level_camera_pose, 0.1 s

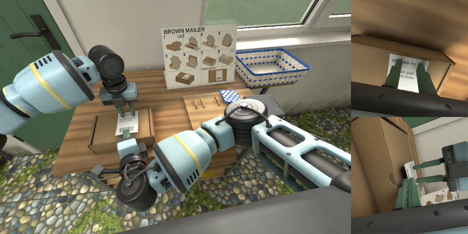R -166 397 252, -39 25 88, -4 -97 26, 0. L -184 398 348, 0 100 0, 98 0 18, 30. Base. Head -10 50. Camera 477, 0 77 64, 100 0 0
R459599313461525588496403526000 L454600337500600500598500518030 B500500500 E500500

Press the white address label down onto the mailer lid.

R459599313461525588496404526000 L454601337500600500598500518030 E501499
